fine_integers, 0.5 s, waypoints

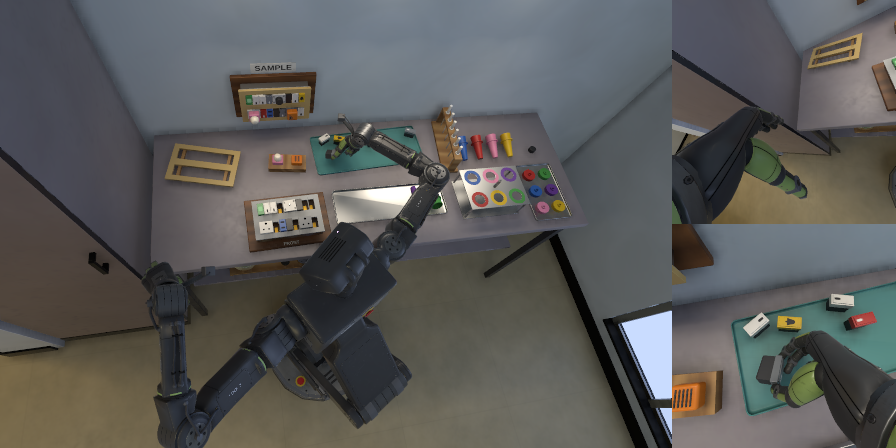R 503 -405 49, 16 58 -80, 41 -77 -48, 30, tips 14 23 124, 24 77 126, 5 59 122, -10 43 56, -22 41 51. L 302 356 306, 0 0 -100, -100 0 0, 96, tips 15 12 123, 21 -106 124, 4 -106 125, -13 -107 122, -28 -104 102. Base. Camera -131 301 1377, 26 -35 -90, -63 -77 11
50268,-40483,4860,-24918,-4746,-3720,3001,1405,2268,12431,2354,7673,12598,535,5865,12168,-1004,4316,5579,-2174,4144,5083,30235,35633,30554,22210,-22210,2,9600,1502,1199,12309,2111,-10565,12424,400,-10619,12530,-1256,-10691,12154,-2816,-10436,10223,0,0,0

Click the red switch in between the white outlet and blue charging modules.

50298,-40499,3533,-24899,-4715,-3696,1478,1882,4629,11778,2199,5423,12098,533,5859,12171,-997,4277,5573,-2126,4123,5102,30197,35648,30559,22206,-22206,5,9600,1501,1197,12309,2112,-10565,12424,400,-10618,12530,-1256,-10691,12154,-2816,-10436,10223,-8,-4,0
